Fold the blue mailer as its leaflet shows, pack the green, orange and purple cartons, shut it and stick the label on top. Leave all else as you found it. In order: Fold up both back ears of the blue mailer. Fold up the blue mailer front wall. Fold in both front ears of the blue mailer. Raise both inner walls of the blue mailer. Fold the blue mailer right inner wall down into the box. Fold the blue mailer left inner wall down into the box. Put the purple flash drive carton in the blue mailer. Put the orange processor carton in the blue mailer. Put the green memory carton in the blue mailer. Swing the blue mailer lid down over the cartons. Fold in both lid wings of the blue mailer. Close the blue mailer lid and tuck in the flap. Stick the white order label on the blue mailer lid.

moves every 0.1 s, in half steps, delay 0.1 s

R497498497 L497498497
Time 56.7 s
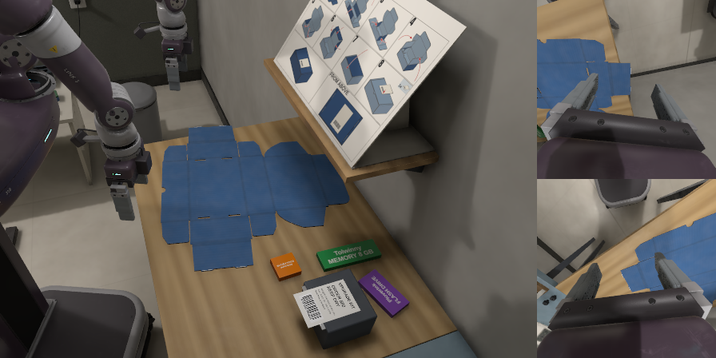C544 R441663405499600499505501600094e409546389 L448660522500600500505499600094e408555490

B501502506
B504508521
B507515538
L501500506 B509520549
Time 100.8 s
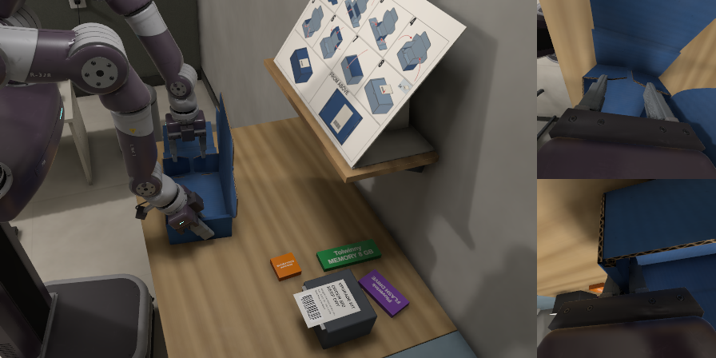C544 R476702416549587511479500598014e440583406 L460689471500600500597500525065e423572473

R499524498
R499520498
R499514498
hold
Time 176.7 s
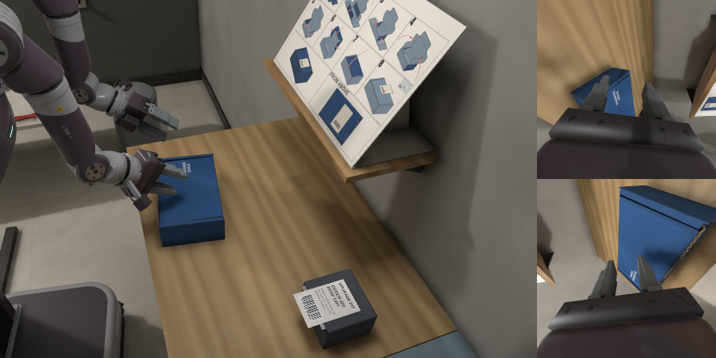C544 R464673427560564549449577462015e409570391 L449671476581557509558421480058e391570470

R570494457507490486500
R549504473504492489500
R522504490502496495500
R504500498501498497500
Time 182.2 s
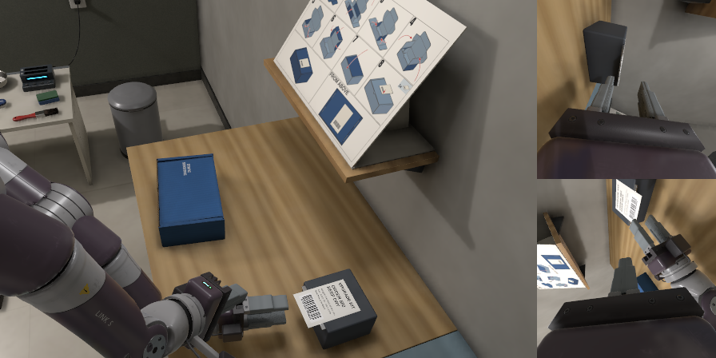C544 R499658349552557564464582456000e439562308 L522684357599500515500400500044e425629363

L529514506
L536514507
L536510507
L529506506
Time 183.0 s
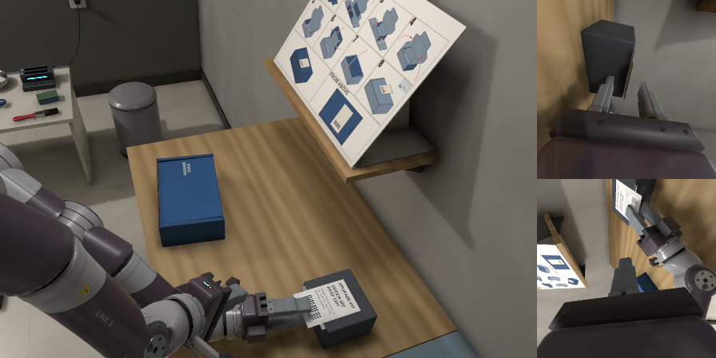C544 R499658349552557564464582456000e439562308 L533687359599500515500400500044e425642366

L498498501500500500476
hold
hold
L496496502
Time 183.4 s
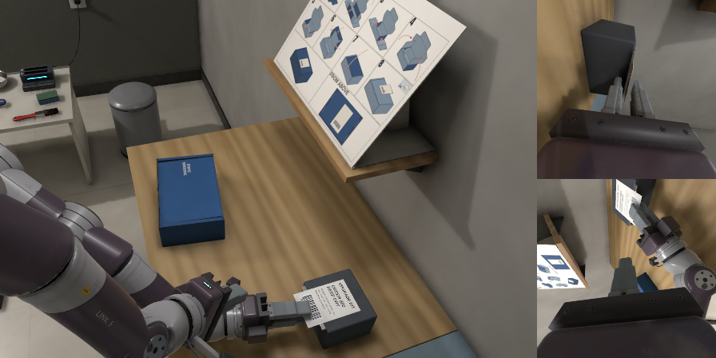C544 R499658349552557564464582456000e439562308 L533687359599500515500400500020e425643366

L496496502500500500480
hold
L496500502500500500500
hold
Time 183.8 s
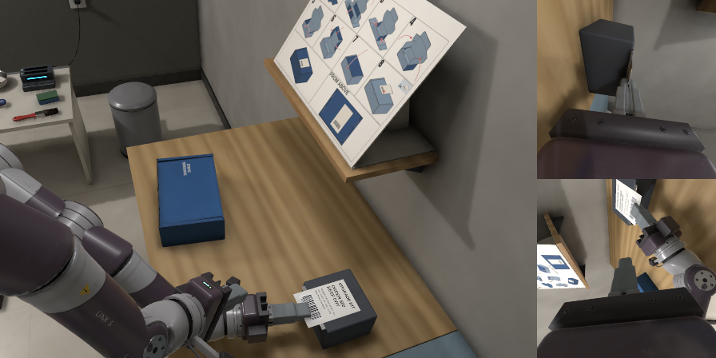C544 R499658349552557564464582456000e439562308 L533687359599500515500400500000e425642366

hold
R496492502 L492496502
R496488502 L487490500
R496484500 L477478497
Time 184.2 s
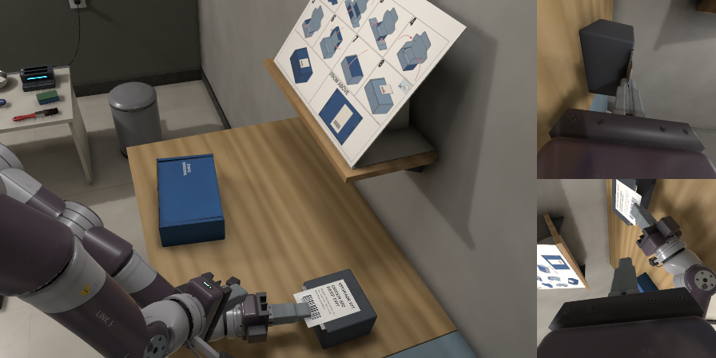C544 R499657349552557564464582456000e438561308 L533687359599500515500400500000e426640366

R496482500 L472462497
R498482501 L468450497
R499484503 L461444502500500500500
R498488501 L443448529501504506500
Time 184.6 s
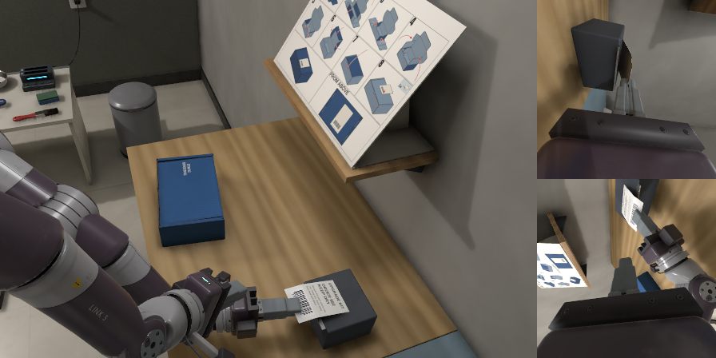C544 R499654349552557564464582456000e436559307 L526679358599500514500400500000e426623364

R496492502 L422458560500510513500
L411470580500512513500
R494500507 L412482591500512513500
R488508527498500501500 L416488594499510512500
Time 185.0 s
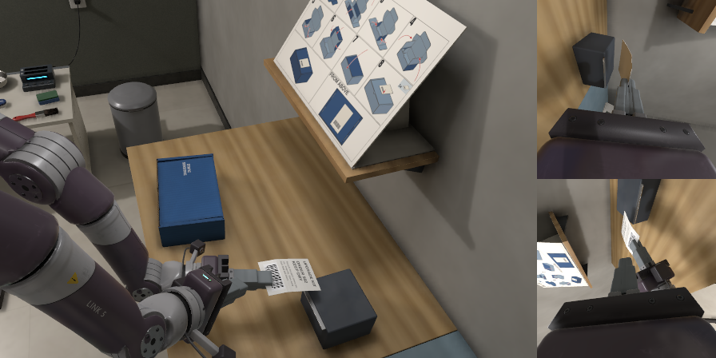C544 R499653349552557564464582456000e436559308 L509672372599510507510400499000e423601376

R481518555497502503500 L416492594499508507500
R471530581495504504500 L415494597498508505500
R464536598495504504500 L415494597497508503500
R461538606495504504500 L415496597
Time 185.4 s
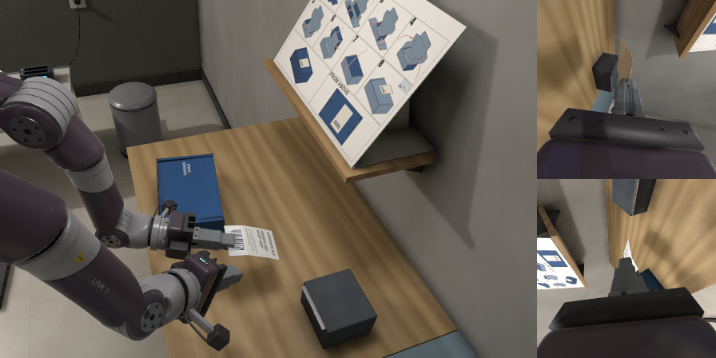C544 R494658363551560561461580454000e435562319 L490670392599517500517401499000e418593394

R463536605496504502500 L418496595497504499500
R461536606498506501500 L417496598497502497500
R460536604500508500500 L415498598497500493500
R462536603501508497500 L419500597498498490500
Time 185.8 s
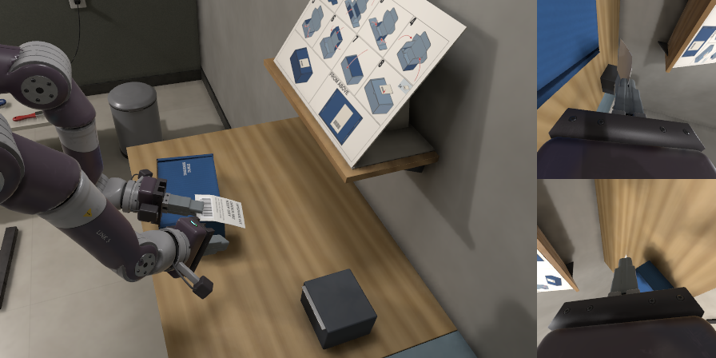C544 R487667386553563558458578454000e431570336 L472670413599516497516401501000e409593416

R463536605503508497500 L422502593499498489500
R464536604505510496500 L438506575500496491500
R466534597506510495500 L457508551501496493500
R472526577506508495500 L478504523
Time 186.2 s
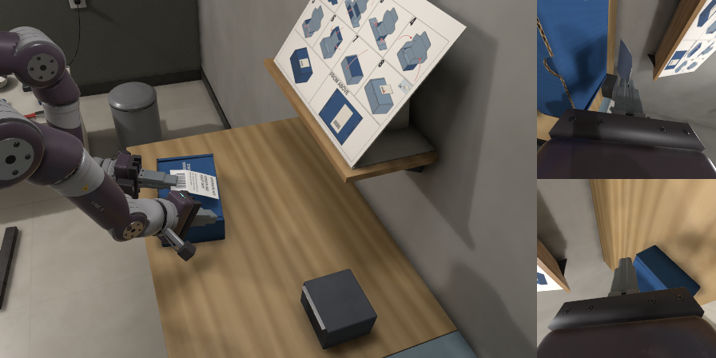C544 R479676410558560555457580459000e425581353 L457672432599510499510401502000e398598433

R480516551505506497500 L494500505
R489506525
hold
hold
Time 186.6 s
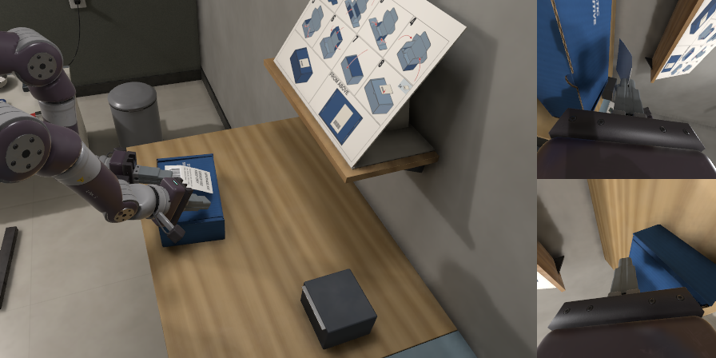C544 R476679420561558554456582462000e422586358 L455672434600509500509400501000e397598434

hold
hold
hold
R500498496
hold
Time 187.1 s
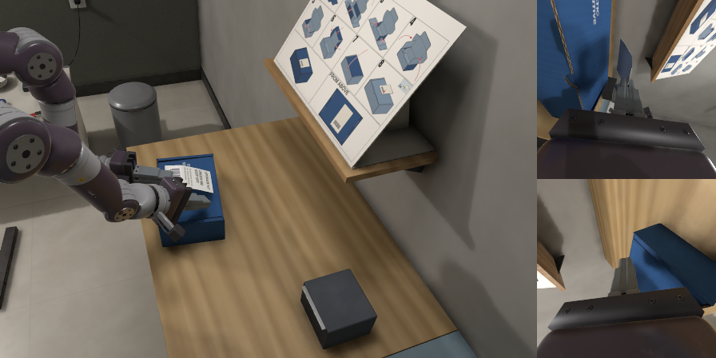C544 R476679420561557554457582462000e422586358 L455672434600509500509400501000e397598434

hold
hold
R499496498 L498508496
R500498500 L498520496
R500500509 L498526496
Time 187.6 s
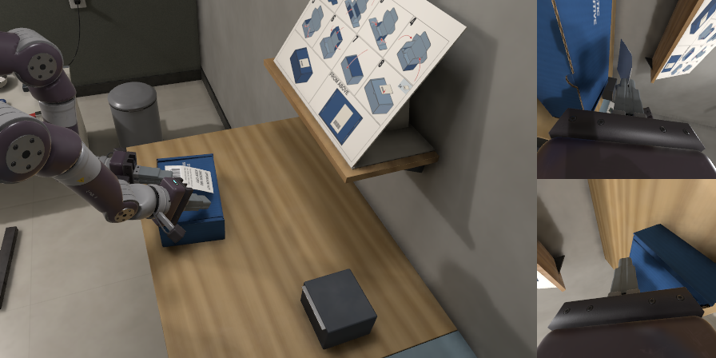C544 R476679420561557554457582462000e422586358 L455674434600509500509400501000e397601434

R498502521 L498526496
R498504534500498500500 L497522497500498500500
R499504545 L497520497
R495510546 L494522496
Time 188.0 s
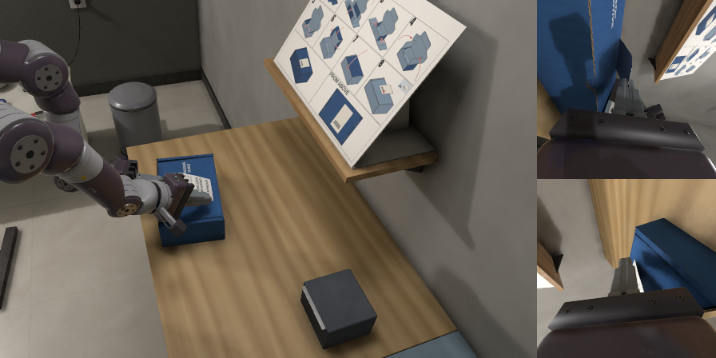C544 R476680426561558554457582462000e422589361 L455679434600509500509400502000e398607435

R492514541 L492522497500500500500
R494516529 L492514497
R494518516
R496518506
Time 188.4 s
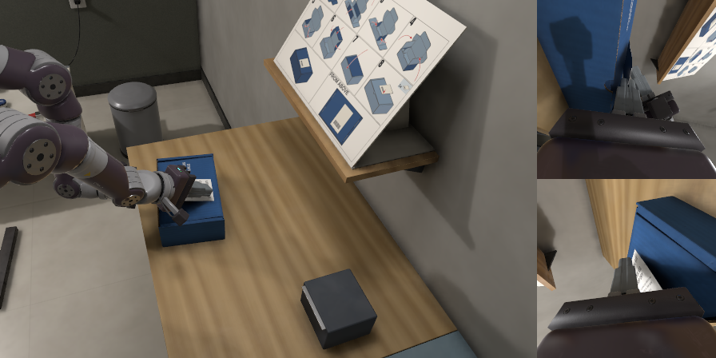C544 R475684434561558554457582462000e421595365 L454684434600509500509400502000e398610435

R498514501
R499510498
R498508496
hold
